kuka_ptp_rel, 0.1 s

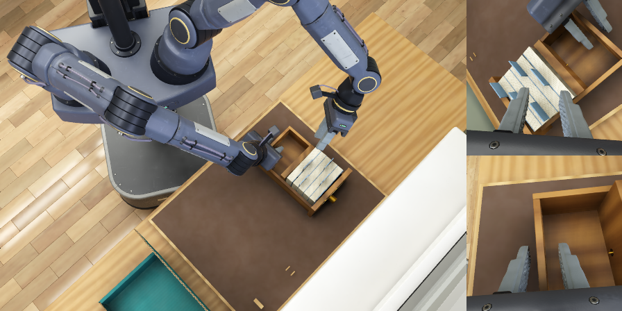R joints -42 89 9 59 25 39 85, 337 357 48, -33 55 -77, 86 51 0, 32. L joints 30 25 -25 95 33 60 -1, 399 455 186, 30 -42 -86, -87 24 -43, 34. Torso joints 540. Base. Camera 793 122 1369, -32 8 -94, 24 97 0

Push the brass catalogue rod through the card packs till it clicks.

R: PTP_REL {A1 0.47, A2 -1.72, A3 -0.08, A4 1.47, A5 -0.06, A6 0.36, A7 -0.09}
